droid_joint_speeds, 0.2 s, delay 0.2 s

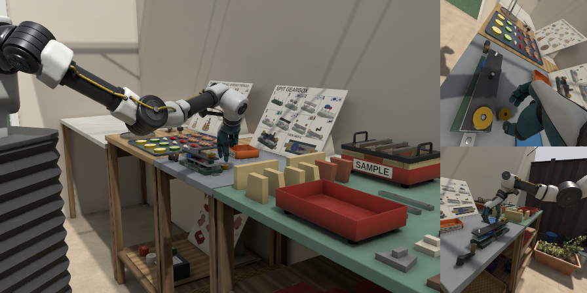R joints 44 33 56 53 -79 -51, 579 -456 49, 0 0 -100, 84 54 0, 39, tips 15 20 125, 24 73 125, 6 73 125, -10 40 66, -21 39 59. Torso joints 377. Base. Camera -783 -1009 386, 90 38 -20, 38 -92 -1

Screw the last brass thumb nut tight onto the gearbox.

[0.03, -0.07, -0.32, -0.01, 0.21, -0.22, 0.66, -0.001, 0.030, 0.000, 0.000, -0.020, 0.005, -0.002, -0.026, 0.000, 0.000, 0.000, 0.000, 0.000, 0.000, 0.000, 0.000, 0.000, 0.000, 0.00]
